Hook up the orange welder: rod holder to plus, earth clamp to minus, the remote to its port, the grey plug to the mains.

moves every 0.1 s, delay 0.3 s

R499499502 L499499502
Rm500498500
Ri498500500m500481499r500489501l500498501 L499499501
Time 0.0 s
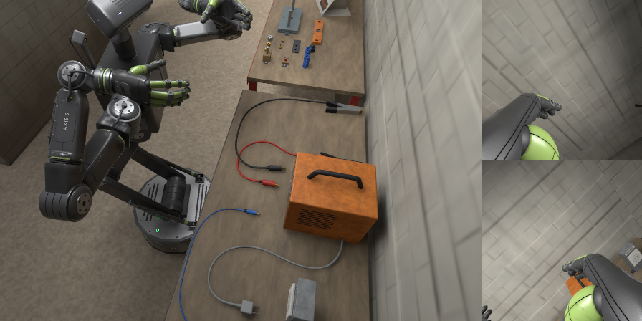C553 R459613404580516558559497419096t515488623i521606624m504606625r487607622l472604602e396655340 L491600445506492400400507494096t515512623i521394624m504394625r487393622l472396602e490658540

Ri496500500m500456485r500458494l502476507
Ri495500500m502444462r502436467l506446496
Rm502458456r503449447l507439468
Ri498500500m502482468r502476456l504462454
Rl502488463
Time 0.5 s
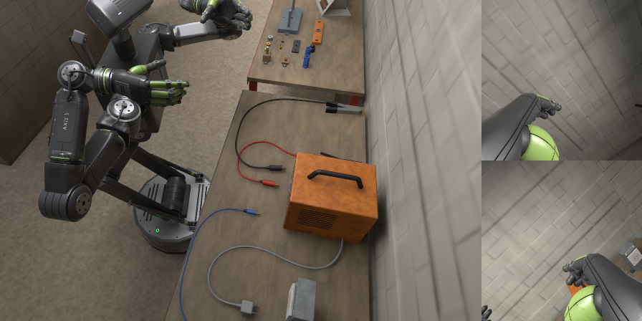C553 R459613404580516558559498419086t515488623i518605624m504573618r487578620l473590608e396655340 L491600445506492400400507494096t515512623i521394624m504394625r487393622l472396602e490658540

Rm500499494l500500483
R500499501t500501500i500499500m500500496r500501495l501500494
R503500497500501501500t500511501i500489501
R508502492499504502500t500514501i500488501m500500498
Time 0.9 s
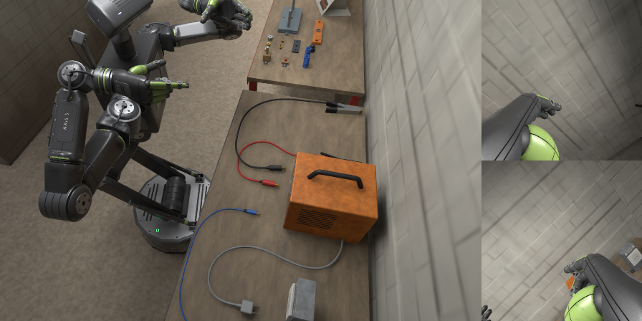C553 R459613404580516558559498419072t515488623i516605624m506544578r490540571l478539563e396655340 L491600445506492400400507494096t515512623i521394624m504394625r487393622l472396602e490658540

R517506484499507505500t500515501i500485501r500500499
R526510474499510507500t500513500i500486500
R533514470499512508500t500513500i500487500
R537517470499512508500t500513500i500488500
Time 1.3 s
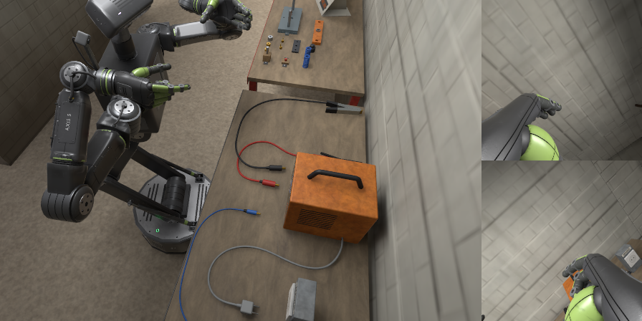C553 R462614401582518554555498417055t515499624i516594625m506544575r490540566l479539559e397655340 L491600445506492400400507494096t515512623i521394624m504394625r487393622l472396602e490658540

R539520474498511508500t500512500i500488500e534513499
R540524477499509506500t500510500i500490500e536520500 Le501500500
R539527480499509505500t500508500i500495500e527522502
R537531482499509505500t500502500i499497500e510516501 Le501500499
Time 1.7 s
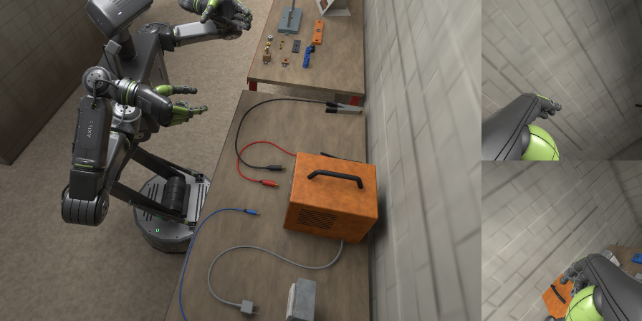C553 R474620389586528542543503410034t515513624i516579625m506544574r490540566l479539559e407658339 L491600445506492400400507494096t515512623i521394624m504394625r487393622l472396602e490658540

R535533486499508505500t500499500i499500500
R534536490499507504500t501511497i501487497m500500499r500500498l500500499
R533539493499506503500t500502500i500497500m501500500r500500499l500501500
R530542494499506504500t501514497i502486497m500500498r500500498l500500499
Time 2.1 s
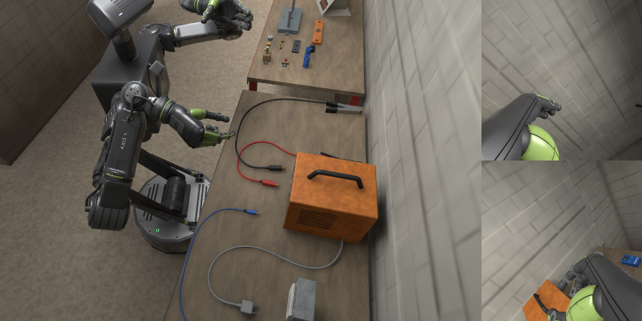C553 R494634378588537529530505405019t515523624i515570625m506543574r490540566l479539559e417666339 L491600445506492400400507494096t515512623i521394624m504394625r487393622l472396602e490658540

R526544496499507504500t499496501i499506501m500500501r500500501l500500501e507513503
R523545499499507504500i499506501e509516503
R519547502499506504500
R515549503499505504500
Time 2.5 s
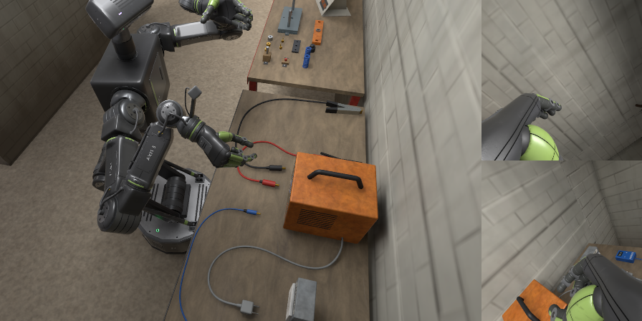C553 R508653373588543521521505402006t516531623i516561624m506543573r490540565l479539559e421673340 L491600445506492400400507494096t515512623i521394624m504394625r487393622l472396602e490658540

R511550505499506504500
R508551506499506504500
R504551506499506504500
R499551506499507505500
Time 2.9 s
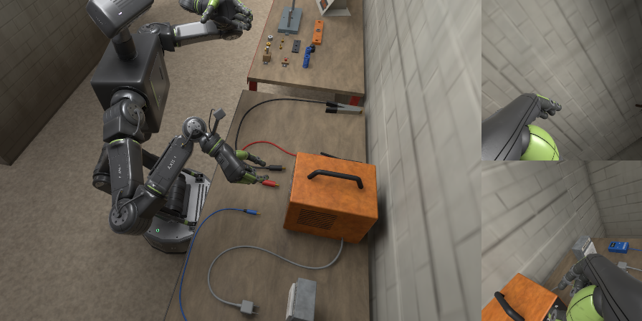C553 R517674373587548513512505401017t515525624i515569625m506543574r490540566l478539560e426682342 L491600445506492400400507494096t515512623i521394624m504394625r487393622l472396602e490658540

R493550508499508505500
R489550508499508505500
R484548507499509506500
R478546507499510507500e497521511
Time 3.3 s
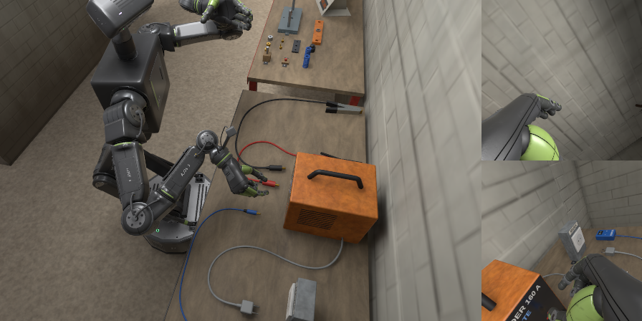C553 R518698375584554504501505400017t515524624i515569625m506543574r490540566l478539560e428694347 L491600445506492400400507494096t515512623i521394624m504394625r487393622l472396602e490658540

R476535506499509507500e496518510
R477521504499507505500e494514508
R479512503499505504500e492513507
R482510505500504503500e485530520
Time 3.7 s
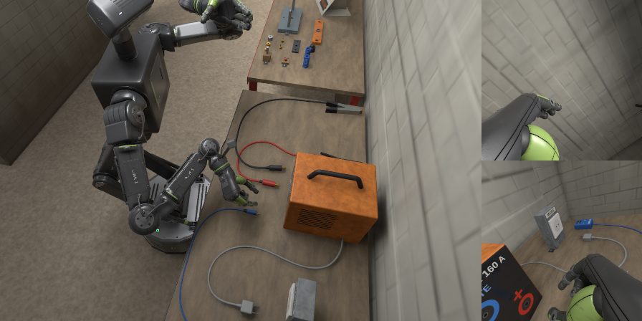C553 R510719378578562492487503401017t515524624i515569625m506543574r490540566l478539560e427705352 L491600445506492400400507494096t515512623i521394624m504394625r487393622l472396602e490658540

R481510504500505503500e474549538
R479510501499505504500e473543538
R482507500499504503500e480526527
R491502501e491512514
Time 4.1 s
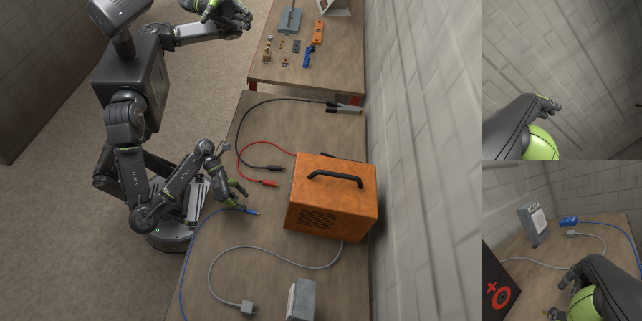C553 R502725379574566486480502402017t515524624i515569625m506543574r490540566l478539560e423714358 L491600445506492400400507494096t515512623i521394624m504394625r487393622l472396602e490658540

hold
hold
hold
hold
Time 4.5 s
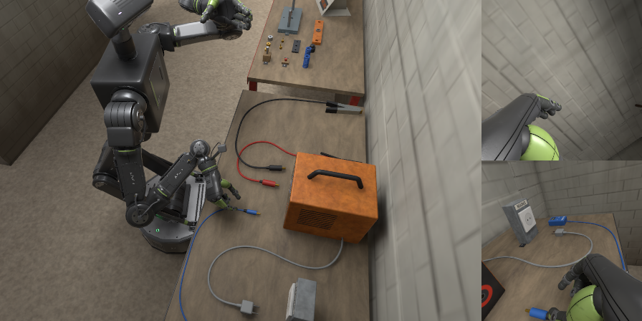C553 R496728379571568482475500403017t515524624i515569625m506543574r490540566l478539560e414727370 L491600446506492400400507494096t515512623i521394624m504394625r487393622l472396602e490658540

hold
R498497501
R498497501e499503504
Re499503504
R499499502
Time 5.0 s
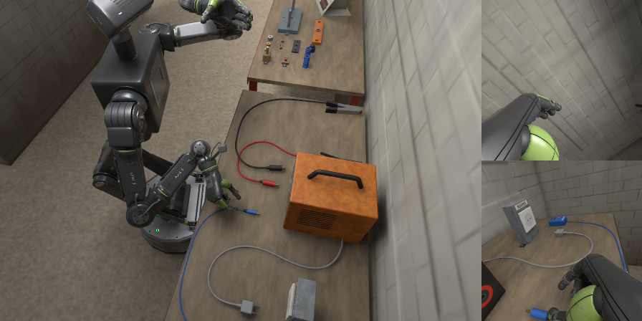C553 R496728379571568482475500403017t515524624i515569625m506543574r490540566l478539560e414727370 L491600445506492400400507494096t515512623i521394624m504394625r487393622l472396602e490658540

hold
hold
R502503502
R508508503500500501500e501509513
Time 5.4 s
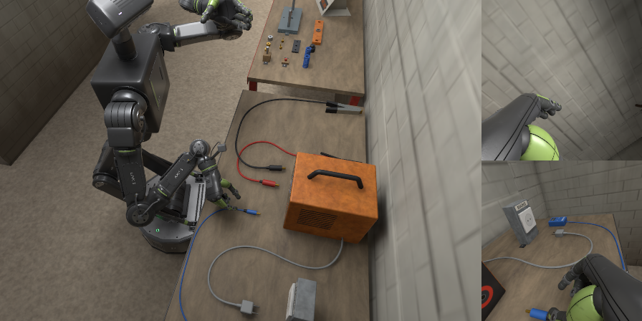C553 R496728379571568482475500403017t515524624i515569625m506543574r490540566l478539560e414728371 L491600445506492400400507494096t515512623i521394624m504394625r487393622l472396602e490658540

R515515503500499502500e502515524
R522522502501499503500e503515525
R522523500e505509517
R518519498t501501500i500499500
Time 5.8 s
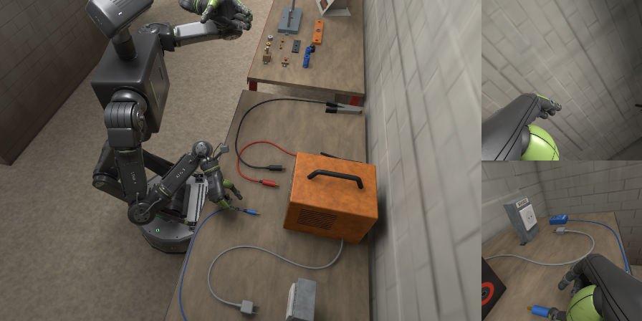C553 R498731379570569482475500403017t515524624i515569625m506543574r490540566l478539560e414729373 L491600445506492400400507494096t515512623i521394624m504394625r487393622l472396602e490658540

R513515498t500503500i500496500
R508512499t501510498i501489497m500500498r500500498l501500498
R504507500t500504499i500495499m500500499r500500499l501500500
R501502500t501512497i501489497m500500498r500500498l500500498
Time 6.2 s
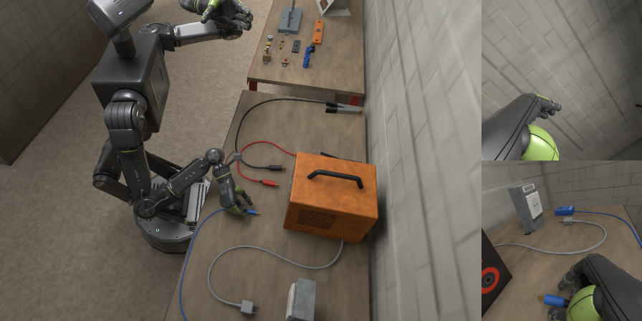C553 R507739379569571483476500403017t515524624i515569625m506543574r490540566l478539560e416734381 L491600446506492400400507494096t515512623i521394624m504394625r487393622l472396602e490658540

Rt500501500i500499500m500500501r500500501l500500501
R499499501t501508498i501492498m500500498r500500498l500500498
Rt501512496i502488495m500500497r500500497l501500497
Rt501513496i502487496l501501497
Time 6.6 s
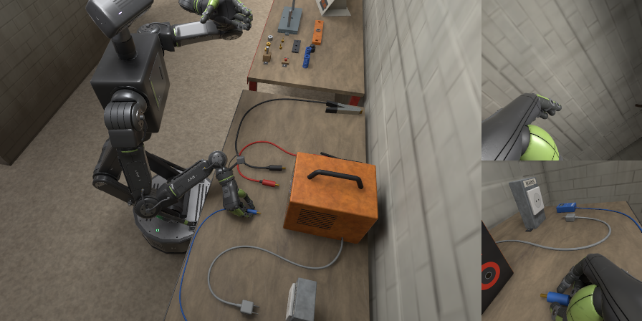C553 R510743378569571483476500403004t516533622i516560624m506543573r490540565l479539558e417734382 L491600445506492400400507494096t515512623i521394624m504394625r487393622l472396602e490658540

R499495499t501514496i502486495m500500497r500500497l501501498
R499490496t501515495i502486495m500500497r500500497l500501498
R499490488499499500500t502516495i503484495m500500497l500500498
R499494477t502517494i503484494m500500497r500501497l500500498e494492484
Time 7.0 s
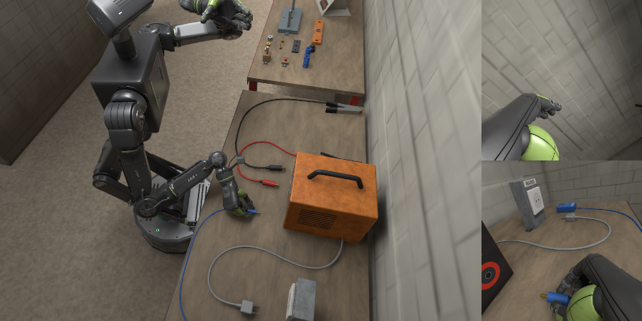C553 R509743378569571483476500403002t516534623i516559624m506543570r490540562l479540556e417734382 L491600445506492400400507494096t515512623i521394624m504394625r487393622l472396602e490658540

R499501477500499500500i503483493m500500497r500501497l500501498e492492485
R499507486t502518494i503482493l500500498e492496492
R499507495t501509497i501491497m500500499r500499500l500500499
Rt500499500i500501500m500500502r500499502l500499501
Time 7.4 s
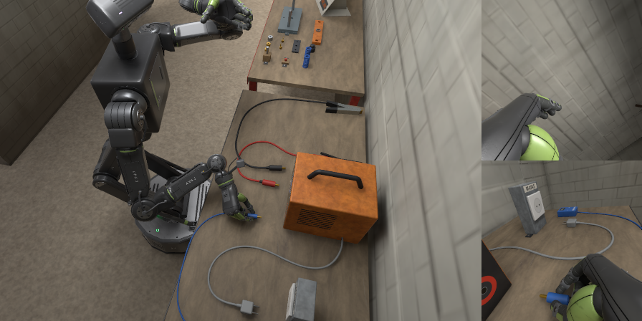C553 R509741371569571483477499403002t516535623i517559624m507543566r490541559l479540553e416732378 L491600446506492400400507494096t515512623i521394624m504394625r487393622l472396602e490658540

Rt500498500i499503500
Rt500496500i500504500
Rt500491500i499508500m500500502r500500502l501500502
Rt500491501i499510501m500500505r500501503
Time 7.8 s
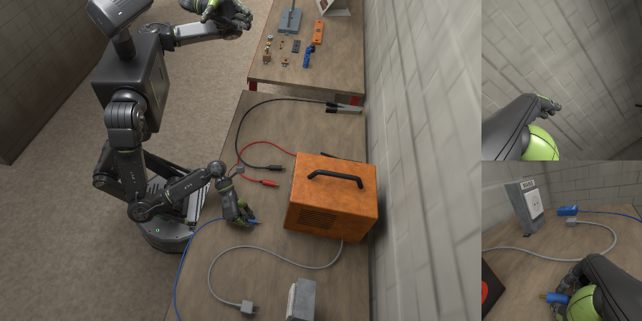C553 R509743368569571484477500403004t516533623i517560625m507543566r490540559l478540553e413731376 L491600446506492400400507494096t515512623i521394624m504394625r487393622l472396602e490658540

Ri499507501r500500504l500500502
Rm500500505r500501503l500500502
R499494503r500500502
R500487506i499500500r500500502l500500502
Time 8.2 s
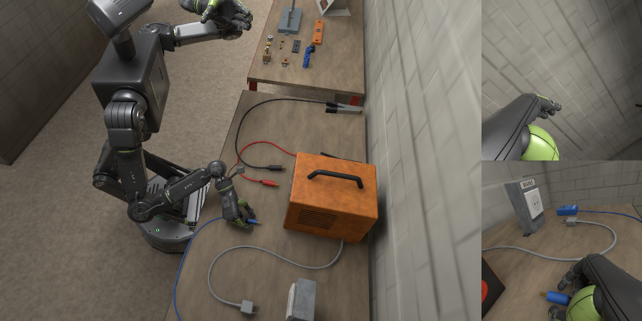C553 R509743368569571484477500403016t515525624i516569625m507543570r490540561l479540555e413731376 L491600445506492400400507494096t515512623i521394624m504394625r487393622l472396602e490658540

R501478512r500500502
R503471520500501499500l500500502
R505475532500502499500
R506486544500503499500t499498500i500501500e527514539
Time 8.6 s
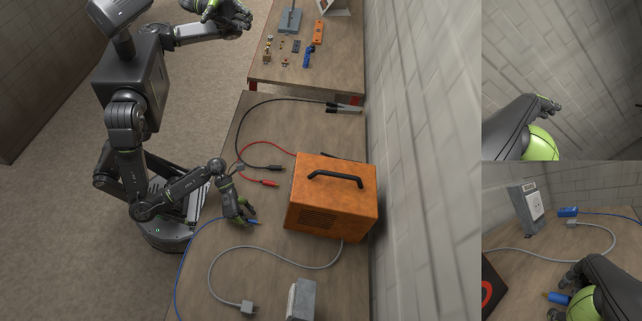C553 R509741370569571484477500403019t515523624i516571626m507543573r490540564l479540557e415731377 L491600445506492400400507494096t515512623i521394624m504394625r487393622l472396602e490658540

R507495551499503499500i500502500l500500501e521519558
R507498553499503499500t500498500e518515559
R507497552499504498500
R507498549499504498500
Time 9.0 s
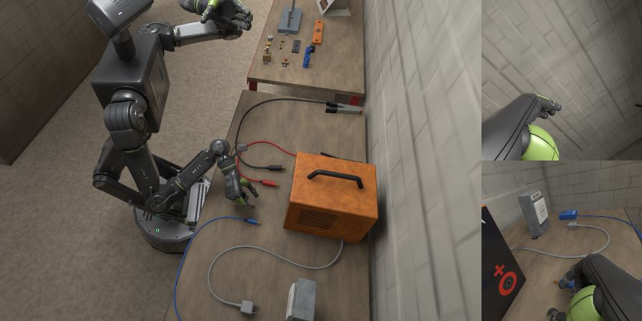C553 R512732385569570482474500403020t515522624i515571626m507543574r490541566l478540559e425735386 L491600445506492400400507494096t515512623i521394624m504394625r487393622l472396602e490658540

R506498540
R503499528500501499500
R501499515m500500501
hold
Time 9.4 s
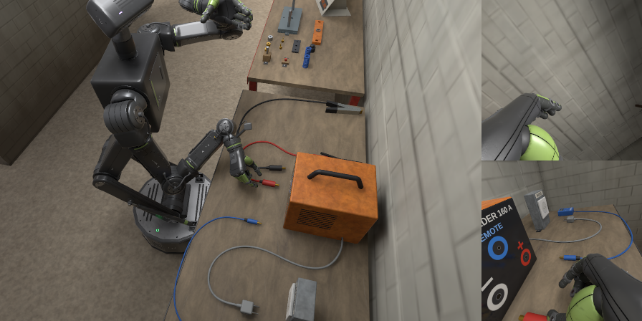C553 R515731405569568477469499405022t515521624i515573626m507543574r490541566l478540559e434739409 L491600446506492400400507494096t515512623i521394624m504394625r487393622l472396602e490658540

hold
hold
hold
R499500500500501500500
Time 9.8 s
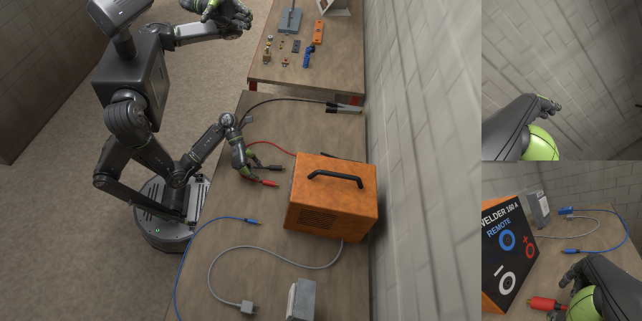C553 R517731412569568476468499405022t515521624i515573626m507543574r490541566l478540559e436739415 L491600446506492400400507494096t515512623i521394624m504394625r487393622l472396602e490658540

R499500499
hold
hold
R500500500
R504503498501499500500
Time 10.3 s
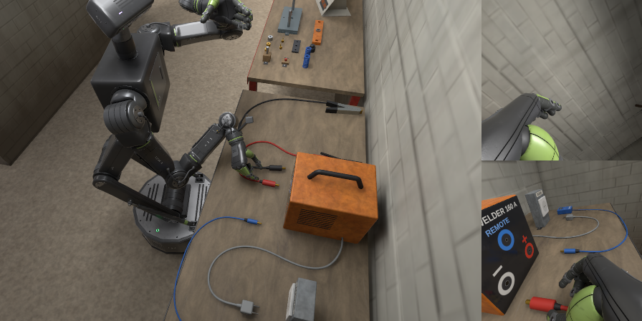C553 R517732412569568476467500405022t515521624i515573626m507543574r490541566l478540559e436739415 L491600446506492400400507494096t515512623i521394624m504394625r487393622l472396602e490658540

R509507496501498501500
R515512493500497502500
R519516492500496502500
R517515493501496501500
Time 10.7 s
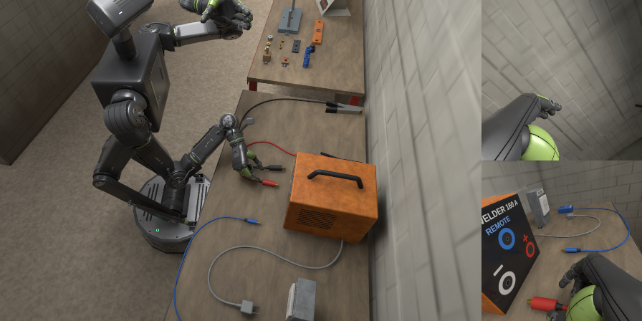C553 R518733411569568477468500405022t515521624i515573626m507543574r490541566l478540559e436739415 L491600446506492400400507494096t515512623i521394624m504394625r487393622l472396602e490658540

R513513495501498501500i500499500
R508510497t500509499i501490498m500500499
R505508499t500503500i500497500m499500500
R502504500t501514497i502486497m500500498r500500499l501500499
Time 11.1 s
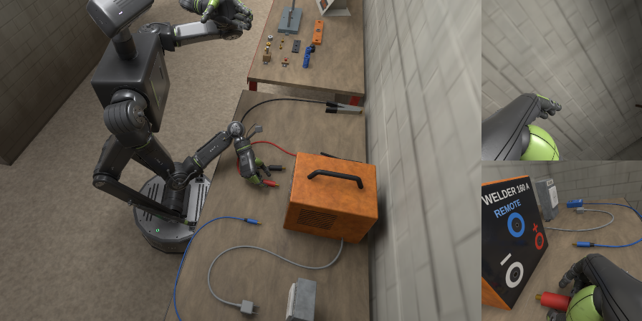C553 R526740408568570481473500404022t515521624i515573626m507543574r490541566l478540559e437738413 L491600446506492400400507494096t515512623i521394624m504394625r487393622l472396602e490658540

Rt500498501i500503501m500500501r500500501l501499500
Rt499501501i499498501m500500501
Rt500502500i500497500m500500501
Rt502520494i503479493m500500498r500500497l500501498
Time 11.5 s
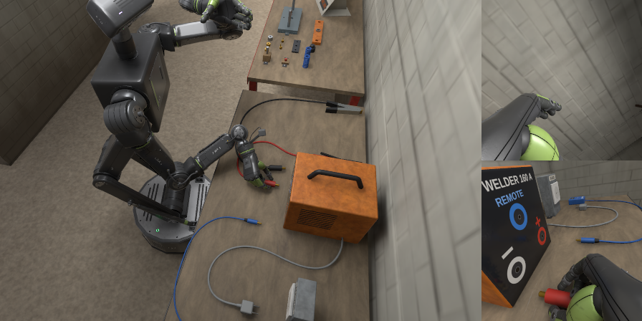C553 R528743408568571481473500404010t516529623i516564624m506543573r490541565l479540559e438738413 L491600446506492400400507494096t515512623i521394624m504394625r487393622l472396602e490658540

Rt504534486i506466484m500500497l500500497
R499498500t503531487i505470486m500500497e502499496
R499491500m500500497r500500497l501500498
R499484498m500500497l501501498
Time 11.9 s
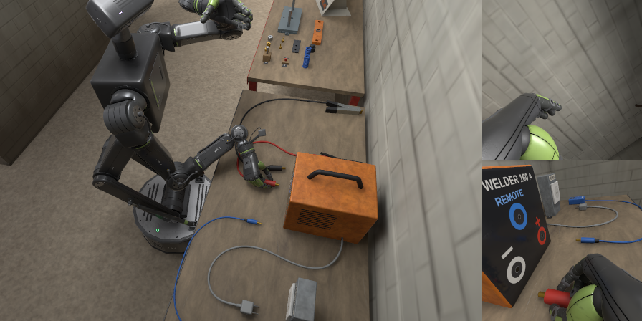C553 R528743408568571481473500404008t516530624i516562625m507543573r490540565l479539558e438738413 L491600446506492400400507494096t515512623i521394624m504394625r487393622l472396602e490658540

R497482485500499501500t504531487i505470486m500500497r499500497l501501498
R495482470500499502500t504533485i506469484m500500497r499500497l500500498
R494486459500499502500t504535484i506467483m500500497l500500498
R494491455501499502500t505536483m500500497r500501497l500500498
